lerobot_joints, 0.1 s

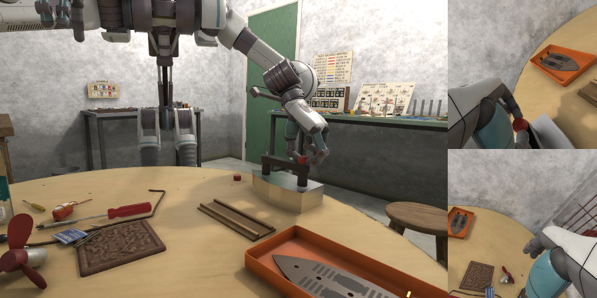R joints 82 58 -52 131 -126 93 -119, 612 -212 423, 0 0 -100, 100 0 0, 119, tips 21 -14 152, 30 130 154, 6 130 155. L joints 42 51 -40 113 20 -76 63, 656 315 112, 0 1 -100, -95 -31 0, 10, tips 25 -36 133, 26 -76 135, 8 -55 79. Torso joints 503. Base. Camera 1235 -55 291, -95 25 -21, 25 97 0
{"right_j1.pos": 81.6, "right_j2.pos": 58.4, "right_j3.pos": -52.3, "right_j4.pos": 130.9, "right_j5.pos": -126.3, "right_j6.pos": 92.5, "right_j7.pos": -119.4, "right_grip.pos": 100, "right_thumb_x.pos": 21.3, "right_thumb_y.pos": -13.6, "right_thumb_z.pos": 151.9, "right_index_x.pos": 30.0, "right_index_y.pos": 129.6, "right_index_z.pos": 153.6, "right_middle_x.pos": 5.7, "right_middle_y.pos": 130.3, "right_middle_z.pos": 154.5, "left_j1.pos": 41.8, "left_j2.pos": 51.4, "left_j3.pos": -39.7, "left_j4.pos": 112.8, "left_j5.pos": 19.9, "left_j6.pos": -76.3, "left_j7.pos": 63.2, "left_grip.pos": 8, "left_thumb_x.pos": 24.9, "left_thumb_y.pos": -36.0, "left_thumb_z.pos": 133.3, "left_index_x.pos": 26.4, "left_index_y.pos": -76.4, "left_index_z.pos": 134.8, "left_middle_x.pos": 8.4, "left_middle_y.pos": -55.5, "left_middle_z.pos": 79.1, "t1.pos": 503.2, "forward.pos": 0.0, "left.pos": 0.0, "turn_left.pos": 0.0}

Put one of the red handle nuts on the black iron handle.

{"right_j1.pos": 81.5, "right_j2.pos": 58.4, "right_j3.pos": -52.3, "right_j4.pos": 130.8, "right_j5.pos": -126.3, "right_j6.pos": 92.4, "right_j7.pos": -119.6, "right_grip.pos": 100, "right_thumb_x.pos": 21.2, "right_thumb_y.pos": -13.5, "right_thumb_z.pos": 151.9, "right_index_x.pos": 30.0, "right_index_y.pos": 129.5, "right_index_z.pos": 153.6, "right_middle_x.pos": 5.7, "right_middle_y.pos": 130.2, "right_middle_z.pos": 154.5, "left_j1.pos": 44.0, "left_j2.pos": 57.8, "left_j3.pos": -42.9, "left_j4.pos": 110.5, "left_j5.pos": 34.7, "left_j6.pos": -57.9, "left_j7.pos": 40.8, "left_grip.pos": 0, "left_thumb_x.pos": 25.7, "left_thumb_y.pos": -41.6, "left_thumb_z.pos": 131.7, "left_index_x.pos": 26.7, "left_index_y.pos": -71.8, "left_index_z.pos": 133.1, "left_middle_x.pos": 8.4, "left_middle_y.pos": -55.5, "left_middle_z.pos": 79.0, "t1.pos": 503.2, "forward.pos": -0.2, "left.pos": 0.0, "turn_left.pos": 0.0}
